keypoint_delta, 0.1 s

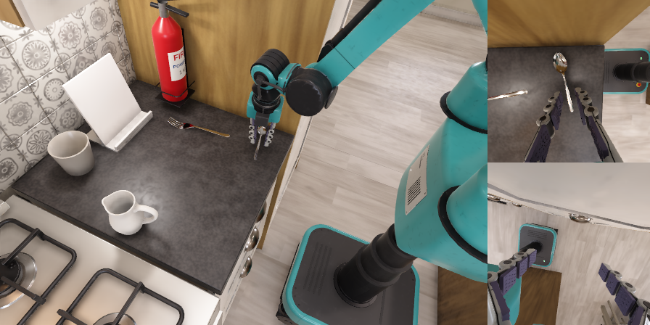R 418 446 888, 0 100 0, 41 0 91, 116. L 92 614 589, 4 99 16, 98 0 -22, 26. Camera 661, 5 78 63, 100 -7 0

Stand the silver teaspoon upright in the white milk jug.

R500500500500500500500500500 L497500499500499502500499503
